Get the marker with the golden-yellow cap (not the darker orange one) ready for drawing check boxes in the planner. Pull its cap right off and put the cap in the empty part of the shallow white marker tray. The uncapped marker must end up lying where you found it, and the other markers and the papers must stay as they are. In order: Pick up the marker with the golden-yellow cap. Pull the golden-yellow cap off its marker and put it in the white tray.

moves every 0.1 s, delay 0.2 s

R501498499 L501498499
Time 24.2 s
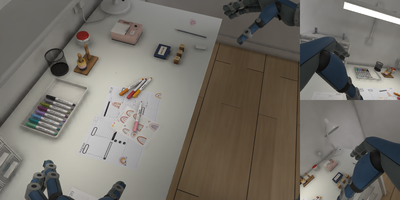C554 R588661463419558492488496599153t526483696i537667699m507668700r478668694e636525435 L464658302488562577594532489154t526517696i537333699m507332700r478331694e518541189

hold
R501497499
Re497501498 Le500503502
Re497501496 Le500504501
Re497501495 Le501505501
Re497501494 L501498498e502505501
Re497501493 Le502505501
Re497501491 Le503505500
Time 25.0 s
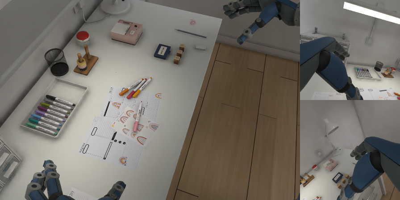C554 R588661463419558492488496599153t526483696i537667699m507668700r478668694e636525434 L464658302488562577594532489154t526517696i537333699m507332700r478331694e519541188

Re497502490 Le504506500
Re497502489 Le505506499
Re497502488 Le505507499
R500497499e497502486 Le506507498
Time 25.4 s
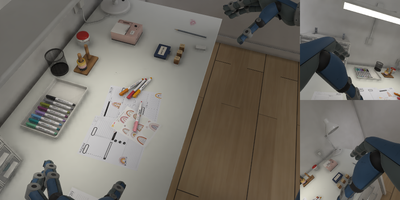C554 R589661463419558492488497599153t526483696i537667699m507668700r478668694e635525431 L464658302488562577594532489154t526517696i537333699m507332700r478331694e520542187

Re497502485 Le507508498
Re497503483 L500497499e507508498
Re498503482 Le508508497
Re498504481 Le509509497
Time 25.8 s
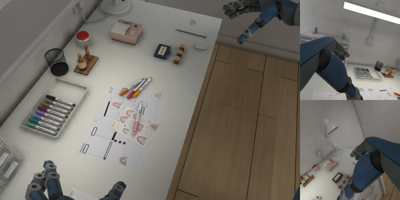C554 R588661463419558492488496599153t526483696i537667699m507668700r478668694e635525426 L464658302488562577594532489154t526517696i537333699m507332700r478331694e523543185

Re499504480 Le509510497
Re499504479 Le510510497
Re500505478 Le510511497
Re500505477 Le511511497
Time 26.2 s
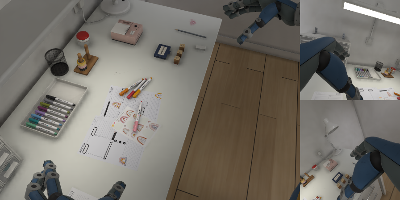C554 R588661463419558492488496599153t526483696i537667699m507668700r478668694e636526420 L464658302488562577594532489154t526517696i537333699m507332700r478331694e526545184

Re501506476 Le511512497
Re501506475 Le511512497
Re501507475 Le511512497
Re501507475 Le511513497
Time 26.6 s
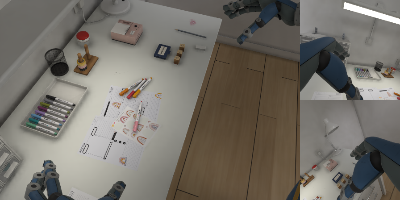C554 R588661463419558492488497599153t526483696i537667699m507668700r478668694e637527412 L464658302488562577594532489154t526517696i537333698m507332700r478331694e531548182

Re502508475 Le511513497
Re502509475 Le512513497
Re503509474 Le512514497
Re503510474 Le512514497
